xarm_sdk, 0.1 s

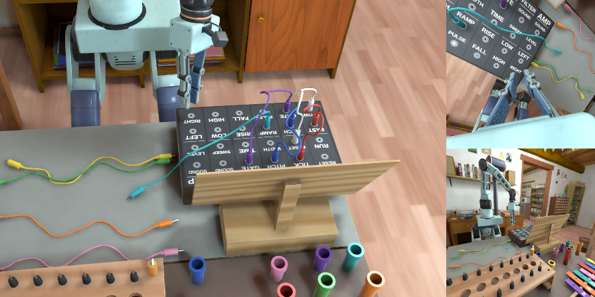R 362 164 135, 26 -9 -96, 71 -66 25, 20. Base. Camera 1192 105 933, -64 11 -76, 11 99 5
arm.set_servo_cartesian([361.8, 163.6, 135.4, 165.3, -6.0, 48.3])
arm.set_gripper_position(124)
base.move(0.0, 0.0, 0.0)

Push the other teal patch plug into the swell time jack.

arm.set_servo_cartesian([365.5, 126.4, 122.9, 163.1, 0.2, 55.4])
base.move(-0.2, -0.2, 0.0)
